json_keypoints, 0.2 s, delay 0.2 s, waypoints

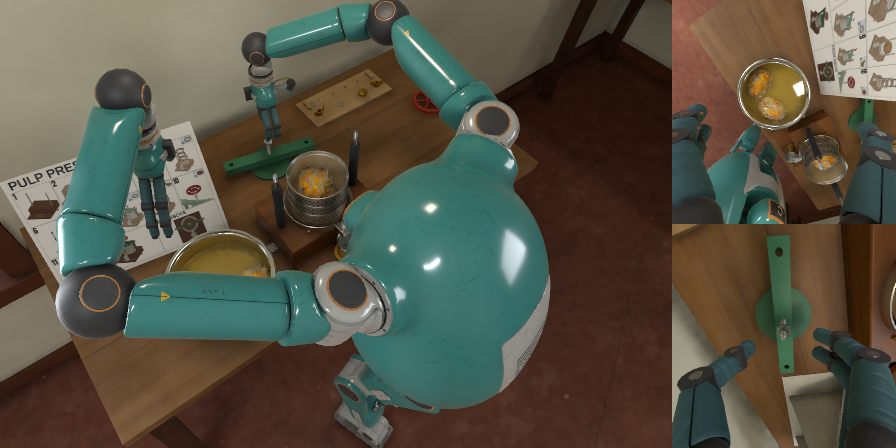R 590 -147 157, 0 1 -100, -88 47 1, 64, tips 0 -41 146, 12 40 147, -12 40 147. L 440 247 377, 0 0 -100, 71 -70 0, 126, tips 0 88 137, 12 -87 139, -12 -87 139. Base. Camera -141 489 1104, 34 -44 -83, -78 -63 2
{"right": {"points": [590.7, -148.4, 277.2, 626.9, -166.6, 156.8, 553.3, -127.3, 157.7], "thumb": [0.0, -40.8, 145.5], "index": [11.5, 39.9, 147.0], "middle": [-11.5, 39.8, 146.9]}, "left": {"points": [439.8, 247.0, 496.6, 492.2, 196.2, 376.6, 388.2, 298.7, 376.6], "thumb": [0.0, 88.0, 137.2], "index": [11.5, -86.8, 139.1], "middle": [-11.5, -86.7, 138.6]}, "base": [0.0, 0.0, 0.000]}

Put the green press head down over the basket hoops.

{"right": {"points": [591.4, -146.9, 264.0, 627.9, -165.3, 143.7, 554.1, -125.8, 144.3], "thumb": [0.0, -39.7, 145.5], "index": [11.5, 38.9, 147.0], "middle": [-11.5, 38.8, 146.9]}, "left": {"points": [440.5, 245.8, 496.3, 492.4, 195.8, 375.7, 388.4, 298.5, 376.9], "thumb": [0.0, 87.4, 137.9], "index": [11.5, -86.3, 139.4], "middle": [-11.5, -86.1, 138.3]}, "base": [-0.1, -0.4, 0.000]}
